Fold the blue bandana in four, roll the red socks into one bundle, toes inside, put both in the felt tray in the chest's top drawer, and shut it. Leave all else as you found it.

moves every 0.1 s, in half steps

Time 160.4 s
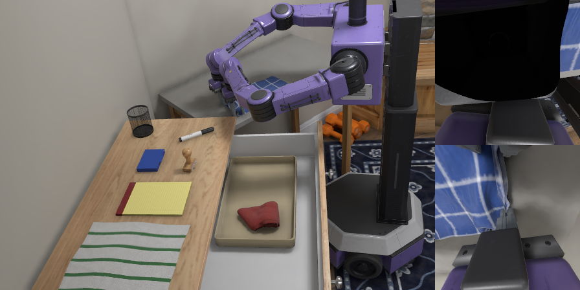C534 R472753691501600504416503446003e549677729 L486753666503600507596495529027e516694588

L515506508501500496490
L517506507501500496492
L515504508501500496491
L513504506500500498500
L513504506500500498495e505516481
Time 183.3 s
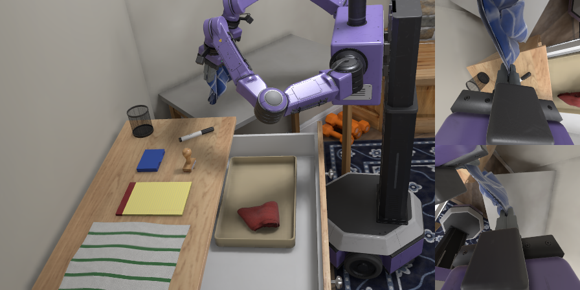C534 R479681657469593517436466569004e566633710 L464691631474594523571535439007e522680562

R551554514510490486500 L514502520496500499500
R561566526509488482500 L522506537493500495500
R571578537509486478500 L531508552493500493500
R580586541508486476500e469536497 L536512559492502491500
R585586545508486474500 L541512560490502491500e489504528
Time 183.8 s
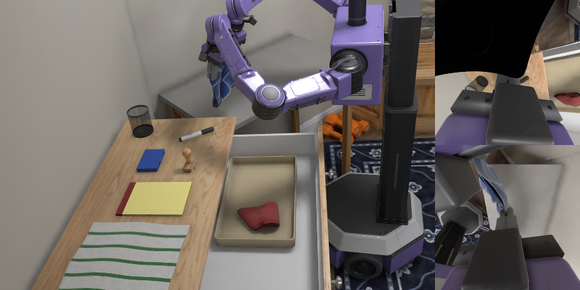C534 R485687662474595518432469566004e567632716 L468693637477595519572530438007e520677566

R585580547506486475500 L545516561490502489500e487508533
R586570551502488477500 L551520562490500489500
R585560557499492480500 L559526563492500489500
R584550563495496485500 L567530564492500489500
R577542562494498487500 L569530559492500491500
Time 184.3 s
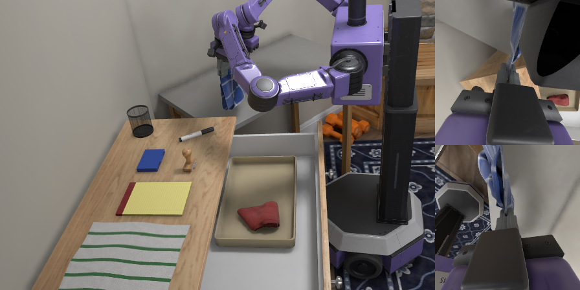C534 R500700672486598516424479561004e569633730 L478697649484598513574520436007e517675575

R564532556494500489500 L559528551492500491500e496518511
R548522545 L547522539495500493500
R527512530499502494500 L528512524
hold
hold
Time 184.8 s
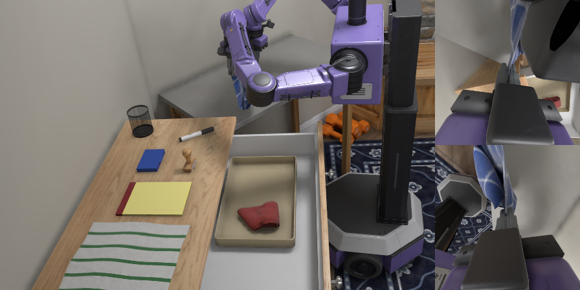C534 R509704679491599513423485562004e573632740 L487702657489599510575515435007e516674580

hold
hold
hold
hold
hold
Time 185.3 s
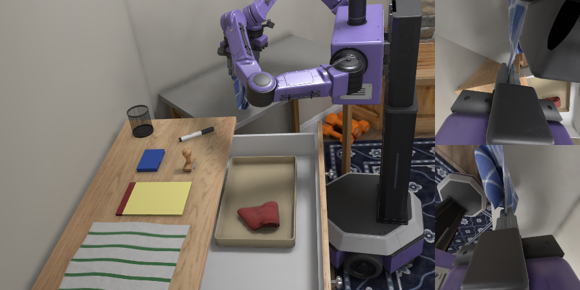C534 R509704679491599513423485562004e573632740 L487702657489599510575515435007e516674580

hold
hold
hold
hold
hold
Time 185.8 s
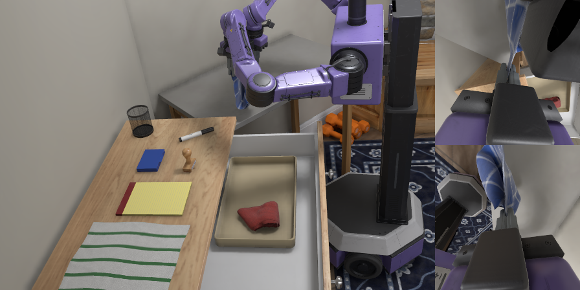C534 R509704679491599513423485562004e573632740 L487702656489599510575515435007e516674580

hold
hold
hold
hold
hold
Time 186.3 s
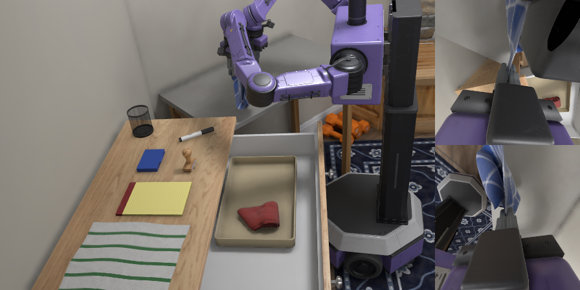C534 R509704679491599513423485562004e573632740 L487702656489599510575515435007e516674580

hold
hold
hold
hold
hold
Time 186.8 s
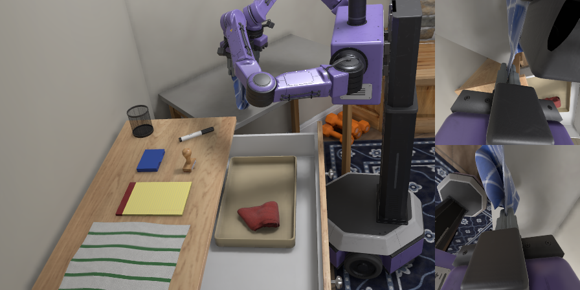C534 R509704679491599513423485562004e573632740 L487702656489599510575515435007e516674580

hold
hold
hold
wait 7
R515510520498502498500e471520472 L517508517
R528518532496502499500e478520491 L534518531498500498500
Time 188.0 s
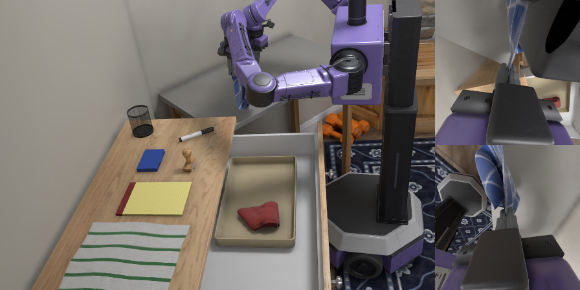C534 R509704679491599513423485562004e573632740 L487702657489599510575515435007e516674580

R542526548494504499500e489520510 L551528548497500496500
R550530556494504499500 L562532556495500497500
R555532560494504499500 L567536562497500494500
R552534558493504497500 L565540560497500494500
R542540556491504495500 L552546556497500492500e495536521
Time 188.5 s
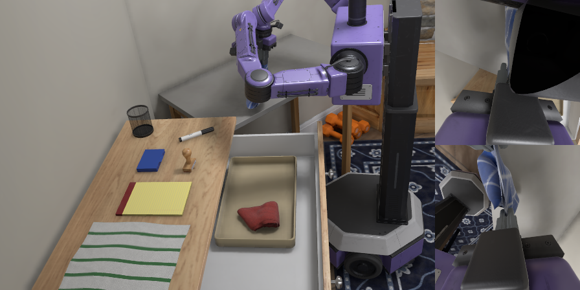C534 R519710689492599508424489564004e580635752 L499709668491599507575511435007e515675588

R528548556491504493500e478532514 L538554555495502493500
R503554552493502493500 L509558551493502493500
R480556550495500493500 L484556547495500493500
R460550549497500496500 L461550547
R452546551 L453544546
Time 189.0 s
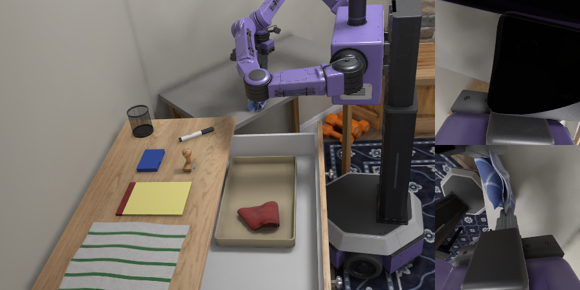C534 R517721699497600503425496566004e581643760 L498720677496600503575505435007e514681598

R450542551 L449542549500500500500e504548524
R450544553 L449542549
R452548553e440538469 L451546549
R454552550 L453550544
R457554546 L454552542
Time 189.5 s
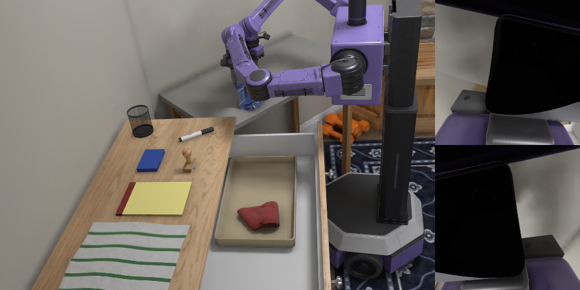C534 R507729707497600503425496566004e577650762 L489728686497600503575504434007e516687609

R461556543 L458554540
R466558538 L464556537
R471560535 L469558532e510536525
R475560531 L472558527
R478558528 L476558524
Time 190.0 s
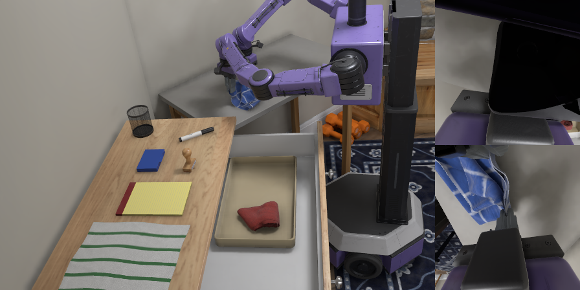C534 R499741715497600503425495566004e572657761 L480741693497600503575504434007e520692619

R484554523e447542462 L479552520
R487548518e453536463 L485546517
R492536515 L490532512
R496522513500500500520 L495520507500500500517
hold
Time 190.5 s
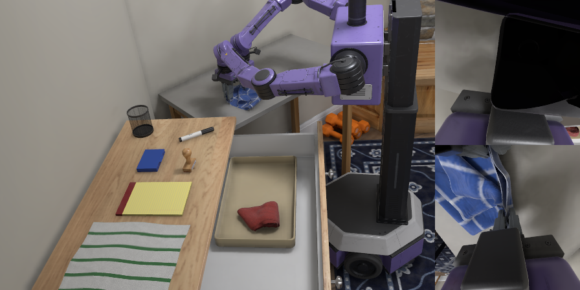C534 R496749717497600503425495566024e569662761 L477749696496600503575505434024e522695624

L502504502
hold
R503502506500500502500 L503502504
R492504513503500504500 L494502511503500504500
R482506523505500507500 L481504519505500507500
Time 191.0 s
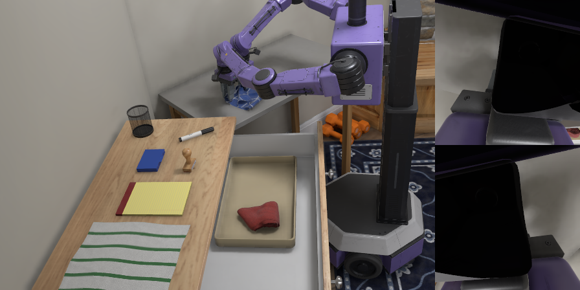C534 R495749718496600504425495565024e569663761 L476749697496600504575506434024e523695625

R471506533508500509503 L470504527508500509503
R468506538508500509500 L465504534508500509500
R466502540508500509500 L464502537508500509500
R466496540508500509500 L466494536507500507500
R475472531e467506463 L476470524505500507500
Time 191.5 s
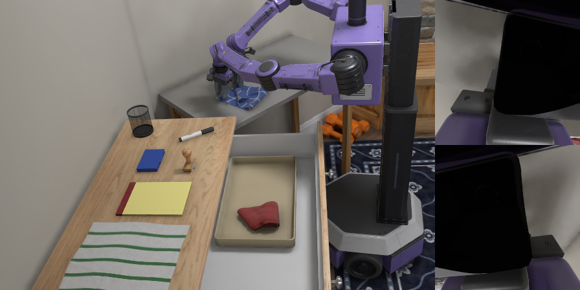C534 R487749724490599509425487565027e568663760 L468749703490599509575513435027e527692633

R491448518503500504512 L492444512503500504512
R519432493 L518430489e462494443
R546434470500500498510 L543432466498500498510e448508407
R568448448499500496500 L565448442e438526371
R582464435497500494505 L581462428495500497505e445526363
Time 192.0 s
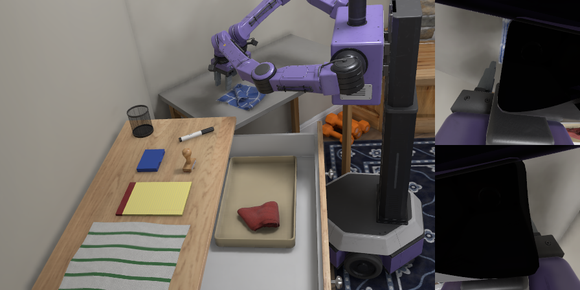C534 R493737719490599508425487565054e572658761 L474737699489599509575514435054e522690626

R593476428 L592476420495500495500e454524362
R597480427497502494505 L598478417495500495505e465516366
R597480427497502494500 L598480419495500493500e475508374
R592482432497502494504 L593480424495500493504e483500385
R576486443497500494500 L577484438e489498409
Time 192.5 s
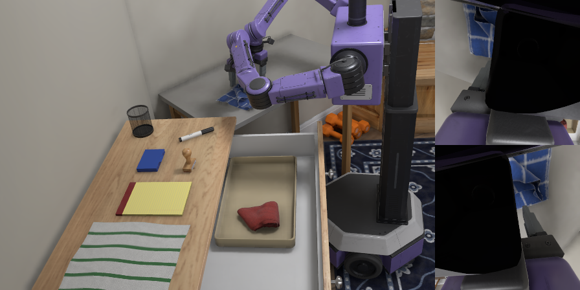C534 R509733705492600506425490565063e576650761 L490732684492599507575511435063e516692604

R560490459 L557490454495500495500e494498426
R537494478 L536494474495500497500e497502446
L520496488
L510498498
R503502506500500500503 L505500503498500498503
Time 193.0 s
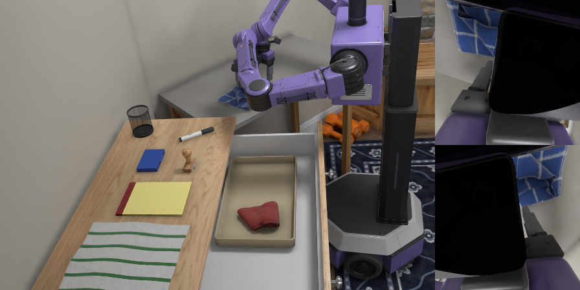C534 R517731699494600505425492565063e577647760 L498731677494600505575508435063e515690597

L503500504
L503500504500500500500
hold
hold
hold
hold
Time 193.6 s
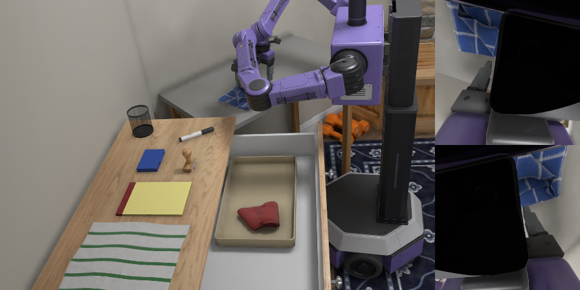C534 R517731699494600505425492565066e577647760 L498731677494600505575508435066e515689598

hold
hold
L505500503
L507498503
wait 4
R497504521498484500497 L510504509500484498500
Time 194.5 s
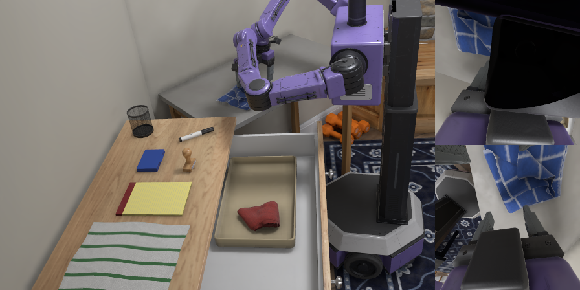C534 R517731699494600505425492565066e577647760 L498730677494600505575508435066e515689598

R490504536498464500496 L518506513502464498497
R480506552496444503500 L528508522504444497500e499502484
R474506561496430503500 L535508529506430497500e499500484
R470508564494422503500 L540508536506422497500e499496494
R469510560494418503497 L541508540506420499496e499490494
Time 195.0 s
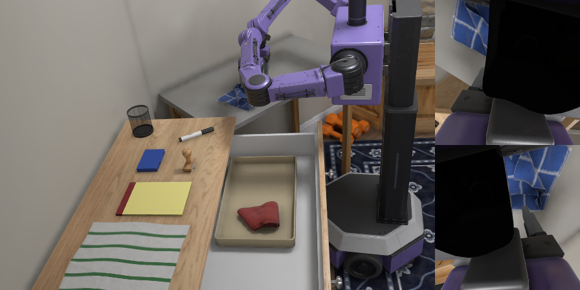C534 R512731707492600500406493534062e581655768 L503732681493600505594508466063e515687600

R469510556494418501500 L544508543506420499500e500490500
R468510552494418501500e462542488 L542508548506418499500e503488506
R469510548494418501500e454538481 L543508552506418499500e502486514
R470510541494418501496e451538476 L542510556506418501497e503484520
R472510537494418501500e444530469 L541506562506420501500e504482526
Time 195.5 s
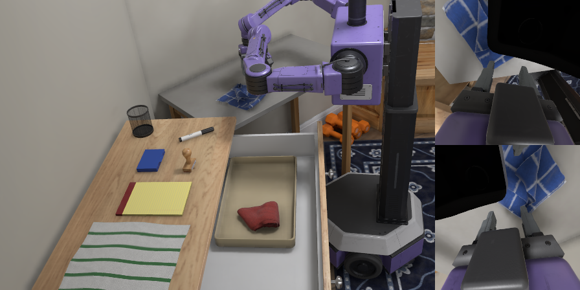C534 R505733717495599491403493477055e583665773 L511733690491599504597508523056e516681609

R475510533496418499500e439528464 L538508567507420503500e507482531
R478514526496418499500e435528460 L534510571505420503500e515484540
R481516521496420499500 L530514572505422505497e516488544
R487516516494430499500 L525514565503432506500e514494536
R492514513496446499497 L519512554503446504500
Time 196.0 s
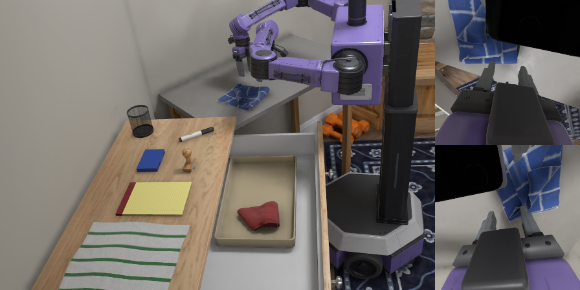C534 R500735722503599486433492426054e579671771 L518735705486599500567509574053e522676625

R497510509498466500497 L512508535502468502500
hold
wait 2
L503502504500500500500
hold
hold
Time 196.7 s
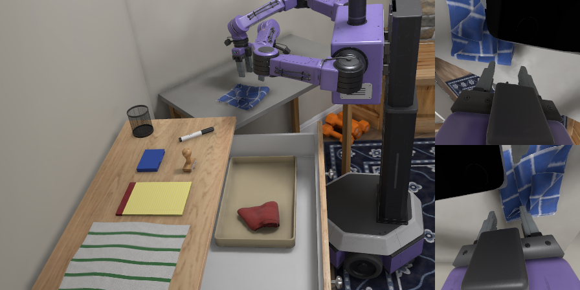C534 R499736722504599486441491419052e578672771 L519736708485599500559509580053e524676630

R505502503
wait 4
R504502501 L501502504
hold
hold
R508522501498500498500 L501522504500500502500
R510544498497500496500 L499542504
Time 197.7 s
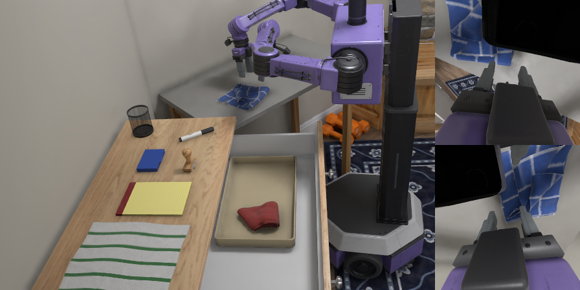C534 R499736722504599486441491420052e578672771 L519737708485599500559509580053e524676630

R512564498 L499562504503500504500e477542461
R508572501497500496500 L497568507
R503566506500500500500 L497564507
R495554509 L499554504498500498500
R495544509 L501544504
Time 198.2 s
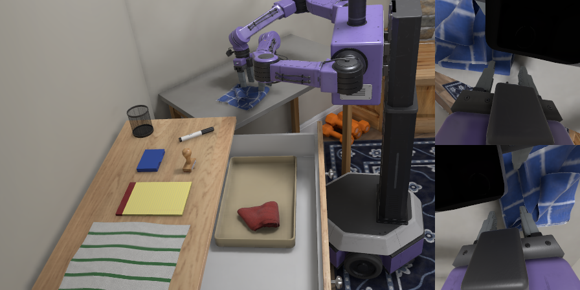C534 R499749722506599485441491420052e576678770 L518750708484599501559509580053e524683630

R497538507 L501538504
R498528500 L498526500
R497516494500500502488 L495516495500500500487e476516455
R494512491 L492512491e475516447
R492512487498500500486e450514458 L488512488498500500487
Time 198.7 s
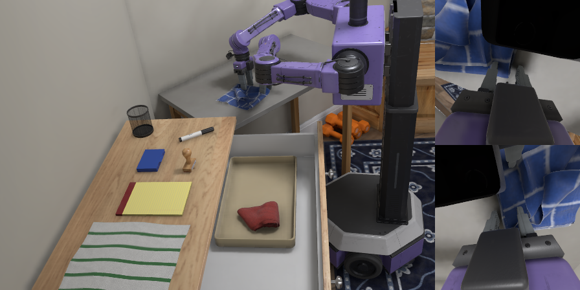C534 R499753722505599486441491420028e574679769 L518753708485599501559508581029e524685630

R489512484e452508455 L485512484
R487512484498500500490e452512457 L481512481498500500485
R484512478498498500490 L478512477
R482512479498498500490 L480512479500500500492
R485512480498500500491 L483512483500500500492
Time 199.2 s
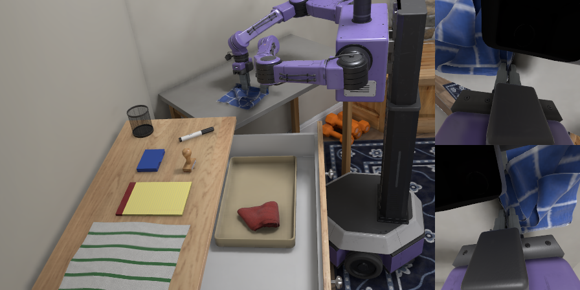C534 R497753719505599485442490419010e570681765 L516753706484599500559509581008e521686625

R488510488500500500495
R493510493500500498495 L490510491
hold
hold
R500510500500500500500
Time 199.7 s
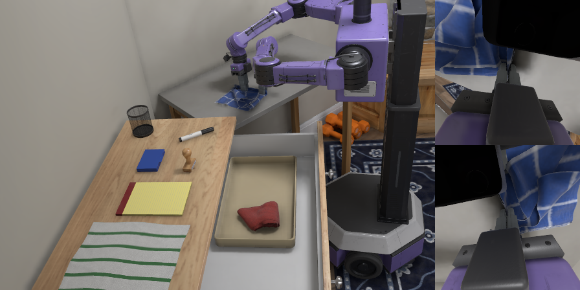C534 R496753717505599485442491419005e568681763 L515753704484599501559509581008e520686623

hold
R505510505500500500490
hold
hold
hold
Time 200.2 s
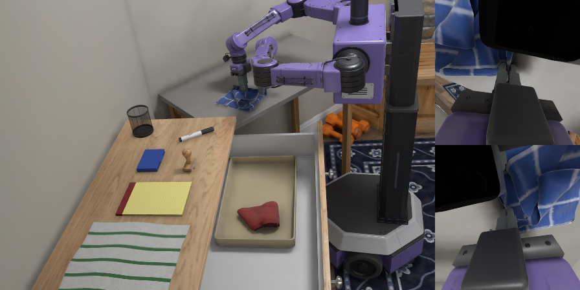C534 R495753717505599485442491419003e569680765 L514753704484599501559508581008e521686624

hold
hold
R510498509500500498500 L503506506
R512486508499500496511 L503504506
R511474504501500494500 L503502506
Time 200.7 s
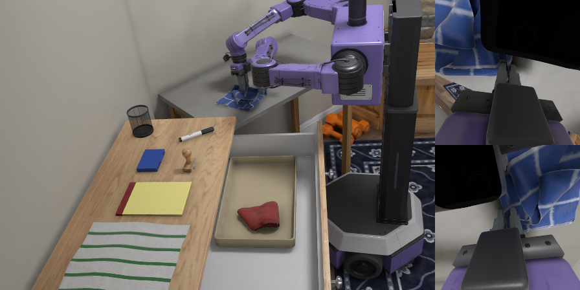C534 R496752717506599485442492419014e571680766 L514753704484599500559509581008e522685626

R510468498503500491536
R508476497 L505502503
hold
R505498503
hold
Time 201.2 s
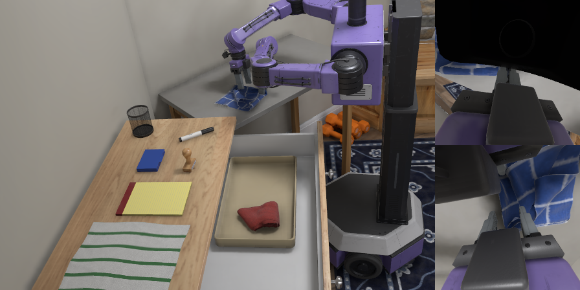C534 R497748716510599487441495419050e570677765 L515753704484599500559509581007e522685626

hold
hold
R503514504
R503526504
R503536504
R503538504
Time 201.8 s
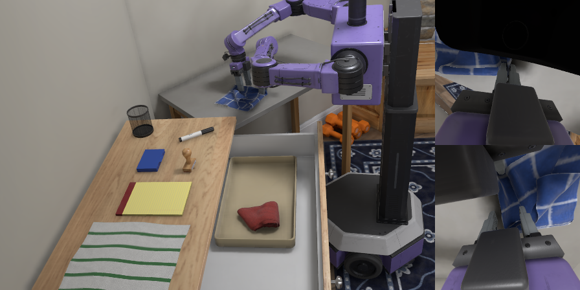C534 R496751716510599486441495419050e570678765 L515752704484599500559509581007e522685626

R500528500
R497518496500500502488
R497510492
R494510491500500500487
R492510489500500500500e455514451
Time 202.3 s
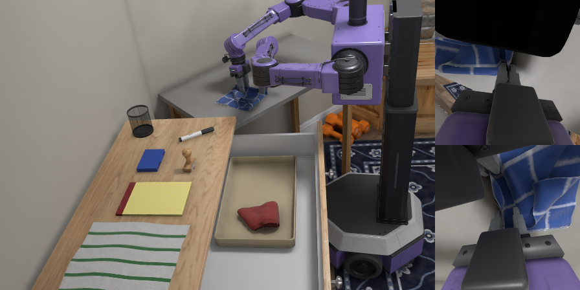C534 R496753715509599487441495419025e568679764 L515752704484599500559509580007e522685626

R494510491500500500490
R496510490500500500490
R496512490500500500492
R497510494500500500492
hold
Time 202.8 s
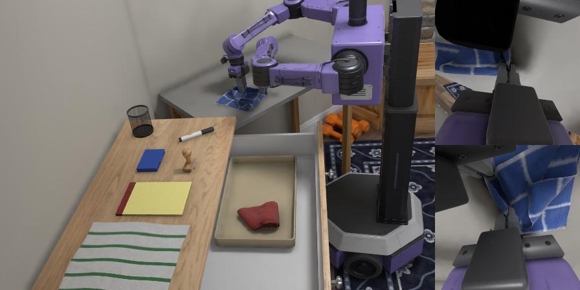C534 R494753713509599487441495419009e567680762 L515752704484599500559509581007e522685626

L501504504
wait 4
R500490500500494498500 L498484498502494498500
R500470498500488498500 L493466493502488498500
R497448494500484500495 L490446488503482495500
R499434492500482500500 L487436484504482497495e475466437
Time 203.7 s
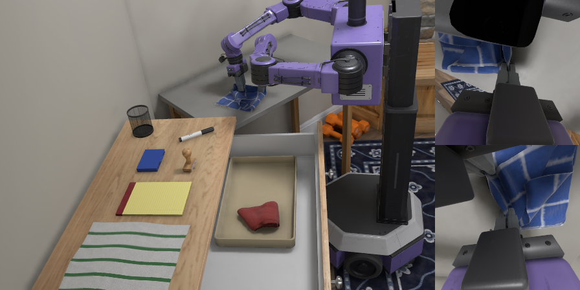C534 R493749712510599488445495416005e566678761 L514748703485599501555508583006e521681625

R498426490500484500500 L488428480504484497500e475468433
R496422490 L486422478504490497500e476466429
R492418489500498500500 L482414475502498498500e478464427
R489416486500508500500 L479412473500508498500e480464428
R489412484500514500490 L479406473500514500500e482466426
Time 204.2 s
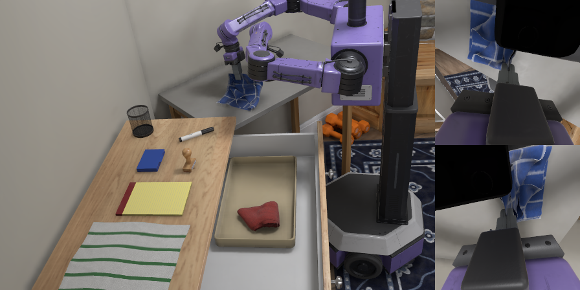C534 R491734710511599488451495413003e565671759 L511734698486599502549505587003e519672618

R489410484500518500500 L477406471498518500500e484470428
R489412484498526502500 L472408466498526502500e485474421
R489416486496536503500 L465412463496538503500e485484423
R490430488495550505500 L461426460495550505500e483498424
R493444493495558505500 L457440461493558505500e483512424
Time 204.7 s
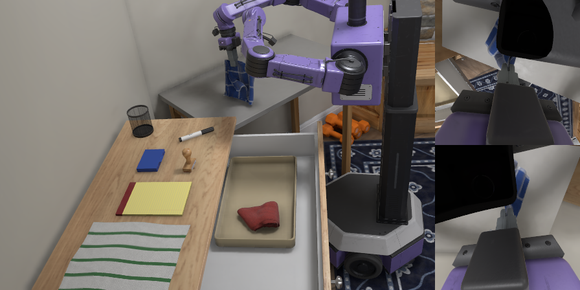C534 R488714705507599485434493426003e566661756 L504713690486599504567506574003e518665610

R495456495493564507500 L455454461493562507500e483520424
R497462494493566507500 L453462463493564507500e484528428
R499464492495566509500 L452462466493566509500e484534432
R499464492495566509500 L452462468494566511500e487536433
R500464490498566511500 L451462472496566511500e488538441
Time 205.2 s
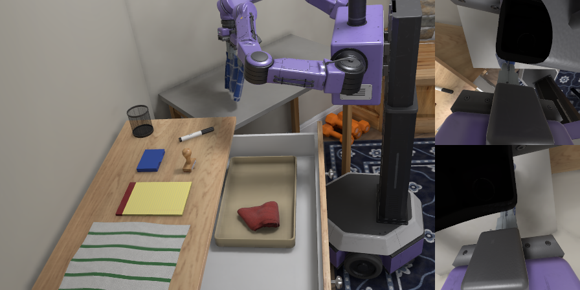C534 R486706703495598481410487459003e570654758 L495705683484598507590512541003e516667602

R500464488498566511500 L451462474498566511500e490538441
R501464484498566511500 L449462476498566511500e491542447
R501464482500566510500 L450462478500566510500e492542451
R503466479500566510500e472454430 L448464480500564510500e493544457
R502466477502566510500e468452420 L450464482502566510500e494544463
